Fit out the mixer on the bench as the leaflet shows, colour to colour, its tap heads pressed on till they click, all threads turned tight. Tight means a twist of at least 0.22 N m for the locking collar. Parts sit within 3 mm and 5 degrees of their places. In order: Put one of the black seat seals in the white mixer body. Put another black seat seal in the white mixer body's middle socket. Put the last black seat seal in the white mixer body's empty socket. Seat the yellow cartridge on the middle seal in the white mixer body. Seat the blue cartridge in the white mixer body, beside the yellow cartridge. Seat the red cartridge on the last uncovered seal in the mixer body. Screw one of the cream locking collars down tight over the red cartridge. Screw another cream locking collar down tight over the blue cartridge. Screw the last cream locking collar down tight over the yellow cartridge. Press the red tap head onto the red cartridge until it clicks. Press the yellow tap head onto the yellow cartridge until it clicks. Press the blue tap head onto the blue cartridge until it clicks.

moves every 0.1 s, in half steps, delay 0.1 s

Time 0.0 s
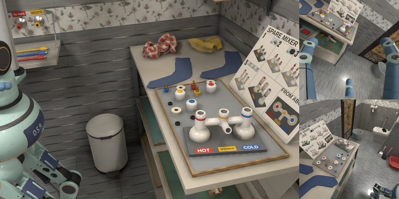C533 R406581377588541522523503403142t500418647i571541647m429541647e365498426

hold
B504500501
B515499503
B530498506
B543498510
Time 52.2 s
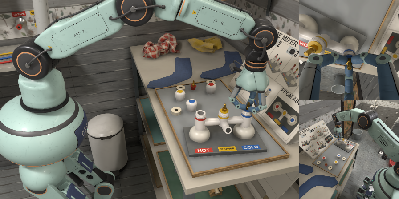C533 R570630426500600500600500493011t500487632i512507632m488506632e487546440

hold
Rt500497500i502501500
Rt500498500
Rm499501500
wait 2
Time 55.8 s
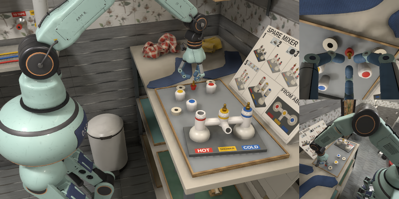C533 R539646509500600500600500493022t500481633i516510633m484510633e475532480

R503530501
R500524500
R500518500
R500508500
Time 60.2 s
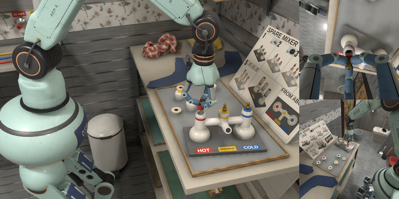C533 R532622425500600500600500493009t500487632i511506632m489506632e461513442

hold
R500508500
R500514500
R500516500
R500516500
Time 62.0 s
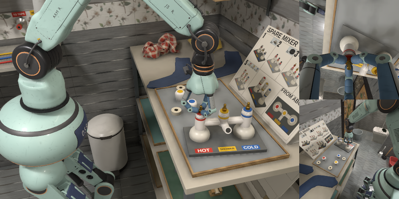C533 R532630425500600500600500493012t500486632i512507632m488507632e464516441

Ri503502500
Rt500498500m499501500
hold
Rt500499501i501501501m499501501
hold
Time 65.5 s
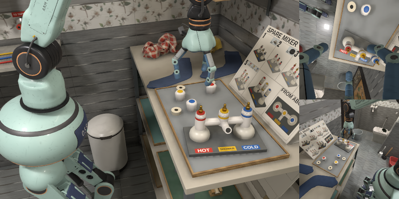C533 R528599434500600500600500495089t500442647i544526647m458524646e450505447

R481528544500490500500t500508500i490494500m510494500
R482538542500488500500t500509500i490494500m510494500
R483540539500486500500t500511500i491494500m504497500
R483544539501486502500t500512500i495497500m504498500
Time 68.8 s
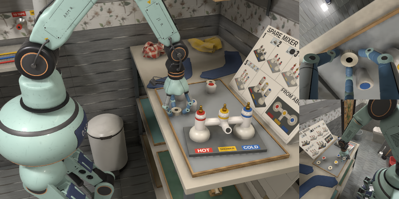C533 R516655465500600500575500566047t500468647i527516646m473516647e469519459

hold
Rt500505500i496498500m504497500
Rt500505500i496498500m505497500
Rt500505500i496498500m505498500
Rt500501500i500499500m501500500
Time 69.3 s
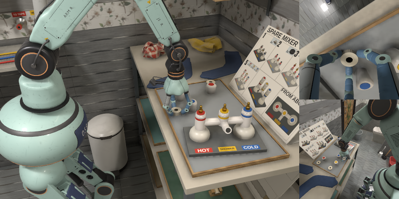C533 R516655465500600500575500566038t500474647i524514647m477513647e469519459

Rt500504498i495497498m505497497
Rt500507497i490494496m510494495
Rt500510496i486493494m513492494
hold
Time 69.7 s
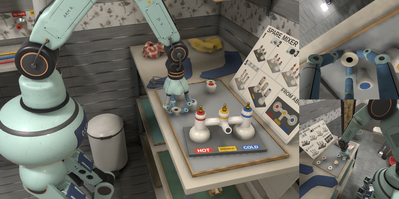C533 R516655465500600500575500566035t500475647i523513647m478513646e469519459

hold
R500490500i488493495
R501478497500494500500
R507460486500480500500
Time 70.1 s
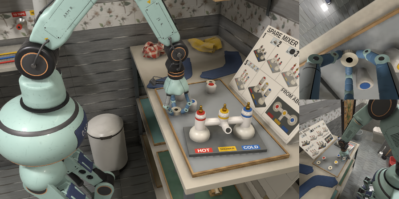C533 R516654465500600500575500566034t500475646i522513646m478512646e468519459

R513444472500462500500
R519432456500438500500
R524426442500416500500
R528426434500406500500
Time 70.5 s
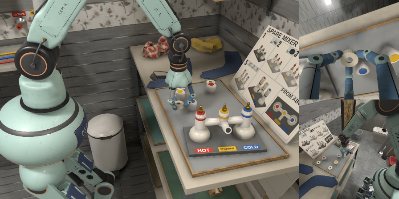C533 R518642459501600500553500585034t500475646i522513646m478512646e462513455

R530428428500400500500
R530434428500398500500
R530438428498396501500
R531444430498398501500
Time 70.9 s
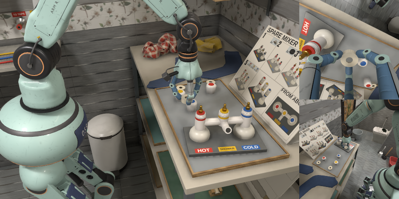C533 R524627444500600501483499599034t500475646i522513646m478512646e457509449

R530450433500400500500
R525466440499412498500
R519482451499430498500
R513502472500456500500
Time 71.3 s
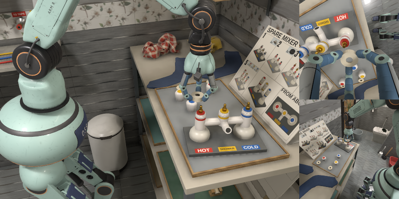C533 R530616429500600500422500562034t500475646i522513646m478512646e457510444

R507514486500480500500
R503514496
hold
hold
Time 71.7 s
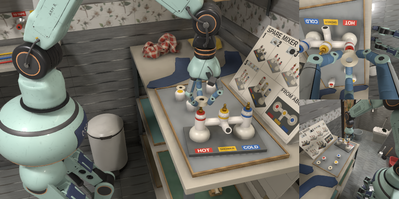C533 R532617425500600501411500545034t500475646i522513646m478512646e459511442

hold
R500510500500498500500
R499518498
R499526498
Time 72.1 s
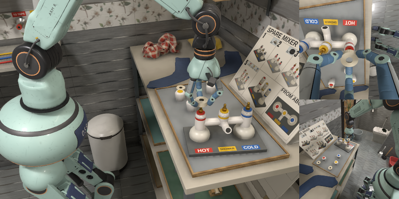C533 R532619425500600500410500544034t500475646i522513646m478512646e460512442

R500528500
R500528500
R500526500
R500522500
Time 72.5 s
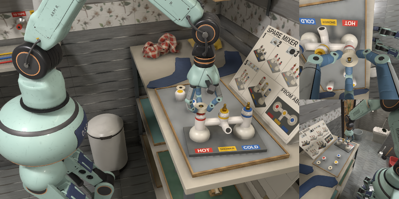C533 R532625425500600501410500544034t500475646i522513646m478512646e463514442

R500516500
R500508500
hold
hold
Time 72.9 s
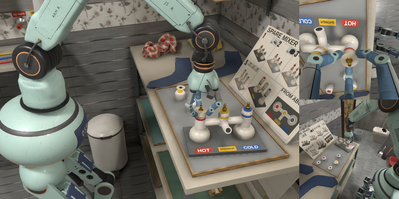C533 R532627425500600500410500544034t500475646i522513646m478512646e463515441

R500502500500546500500t500514494i482491491m519490491
R499502498498594501500t500518492i477488488m524488488
R499502498498612501500i476488487m524487487
R499502498500610500500t500518492
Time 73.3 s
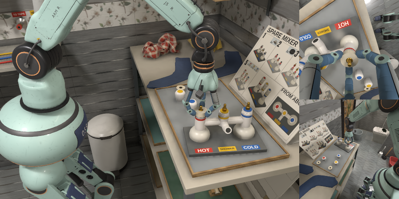C533 R532628425500600500438500579033t500476646i522513646m478513646e463515442

R499502498500612500500
R499502498501610502500
R500502500501610502500
R499502498500610500500
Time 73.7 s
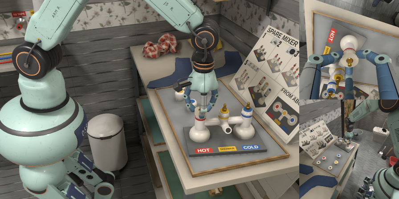C533 R532628425500600500527500596033t500477646i522513646m478513646e463515441

R499502498500612500500
R499502498500612500500
R499502498501612502500
R500502500501612502500
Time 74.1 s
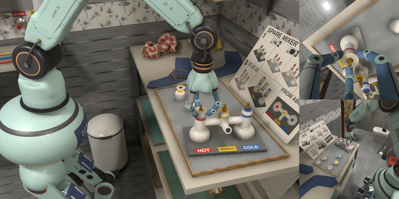C533 R532628425501600500584499554033t500477646i522513646m479513646e463515441

R500502500498610501500
R499502498498610501500i475489487m523486487
R499502498500610500500
R499502498500612500500
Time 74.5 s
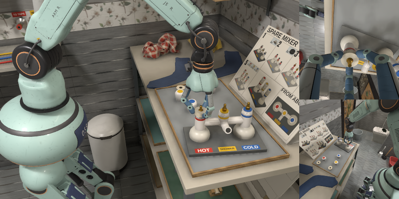C533 R532628425500600500596500474033t500477646i522513646m479513646e463515442

R499502498500610500500
R499502498500612500500
R499502498500612500500
R499502498501610502500
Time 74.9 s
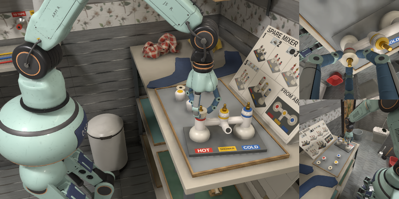C533 R532628425500600500545500411033t500477646i522513646m479513646e463515442

R499502498501610502500
R499502498500610500500
R499502498498610501500
R499502498499610503500i475490488
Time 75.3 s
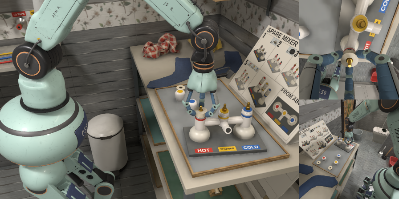C533 R532628425500600500456500410033t500476646i522512646m479512646e463515442

R499502498500612500500
R499502498500612500500
R499502498500612500500
R499502498501604502500
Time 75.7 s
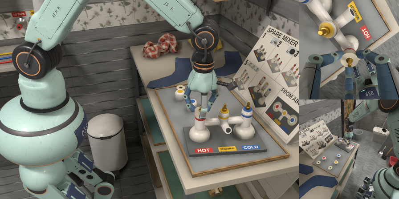C533 R532628425500600500407500463033t500476646i521513646m478512646e463515442

R497502499501566502500
hold
hold
R498502501500500500500
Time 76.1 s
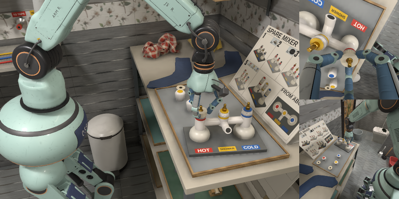C533 R532628425500600500400500502033t500476646i521513646m478512646e464515441

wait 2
R497502499t500514494i481492491m519491491
Rt500505498i493497498m507497498
R497500499500498500500t500499500i501500500m499500500
R497500499500490500500t500497500i503502500m498501500
R497502499500452500500t500496500i504503500m496502500
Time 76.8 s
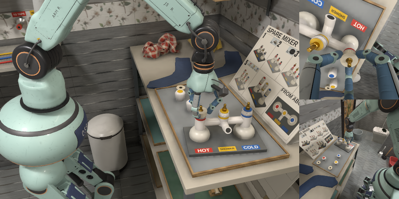C533 R532628425500600500400500501036t500474646i522513646m476512646e463515441

R500502500500410500500
R500500500500392500500t500498500i502501500m498502500
R500500500500390500500t500498500
R500500500500390500500t500498500i501500500m499502500
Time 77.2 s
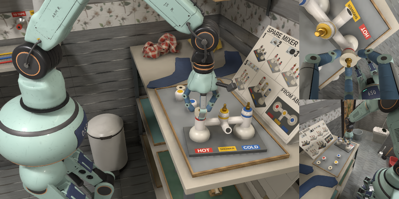C533 R532628425500600500414500449043t500471646i526516646m473514646e463515441

R500500500500390500500t500498500i502500501
R500500500502390499500
R500500500502390499500
R500500500499390498500
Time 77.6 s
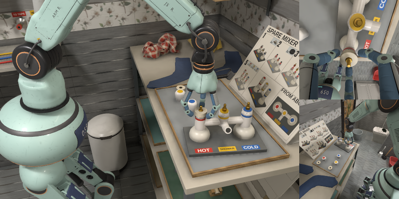C533 R532628425500600500490500400047t500469646i527516647m472516646e464515441

R500500500499390498500
R500500500500390500500
R500500500500390500500
R500500500500390500500
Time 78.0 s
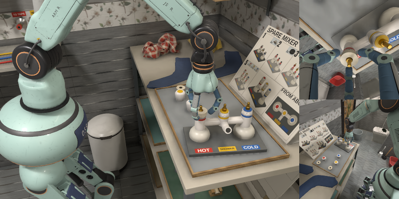C533 R532628425500600500559500419047t500468646i528516647m472516646e463515442

R500500500500390500500
R500500500500388500500
R500500500500388500500
R500500500500390500500
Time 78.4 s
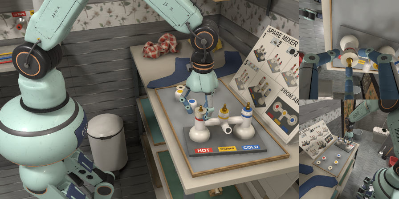C533 R532628425500600500600500500047t500468646i528516647m472516646e463515442

R500500500500392500500
R500500500500390500500
R500500500500390500500
R500500500500390500500
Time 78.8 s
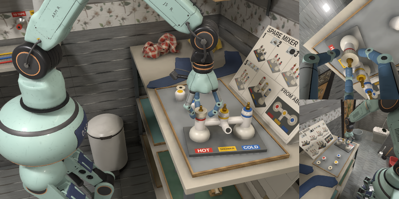C533 R532628425500600500575500566047t500468646i528516647m472516646e463515441

R500500500500388500500
R500500500500390500500
R500500500500390500500
R500500500500390500500
